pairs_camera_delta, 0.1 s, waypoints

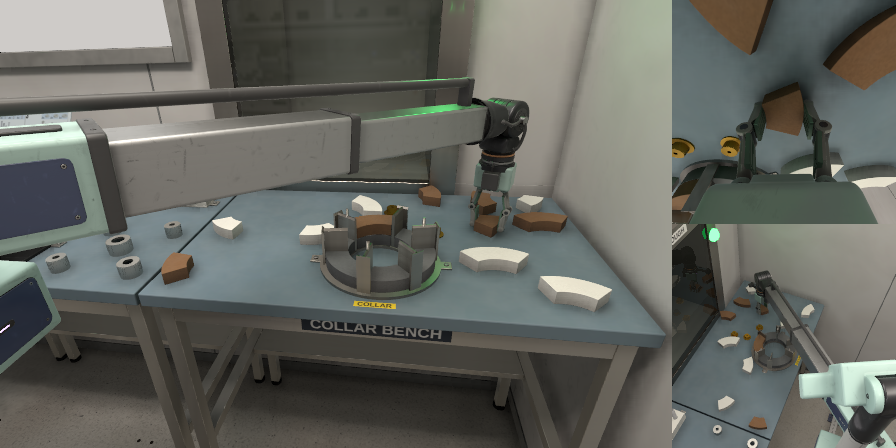R 336 -5 864, 4 89 44, 84 21 -49, 46. Base. Camera 1174, -4 -89 -45

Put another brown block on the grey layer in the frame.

position x=+0 y=+1 z=+0 rotation rx=+0.2 ry=+0.5 rz=+0.1 grip=-13
